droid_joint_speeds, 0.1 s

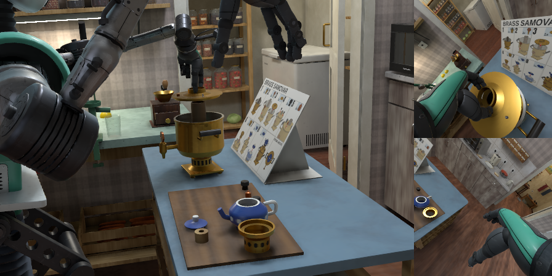R joints 0 82 57 106 89 -104 10, 366 -470 467, 1 0 -100, 100 1 1, 96, tips 15 -12 123, 21 106 124, 4 106 125, -13 107 122, -28 104 102. L joints 91 46 -72 80 46 -102 83, 614 344 290, 0 0 -100, -51 -86 0, 50, tips 15 -14 124, 24 -79 125, 6 -80 125, -10 -43 56, -22 -41 51. Torso joints 263. Base. Camera -4 -1128 546, 39 88 -26, 91 -41 -5

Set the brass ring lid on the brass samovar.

[0.00, -0.01, 0.01, 0.00, 0.00, -0.01, 0.00, 0.00, 0.000, 0.000, 0.000, 0.000, 0.000, 0.000, 0.000, 0.000, 0.000, 0.000, 0.000, 0.000, 0.000, 0.000, 0.000, -0.06, 0.01, 0.00, 0.00, -0.03, 0.05, 0.02, 0.63, 0.000, 0.000, 0.000, 0.000, 0.000, 0.000, 0.000, 0.000, 0.000, 0.000, 0.000, 0.000, 0.000, 0.000, 0.000, 0.000, 0.000, 0.000, 0.00]
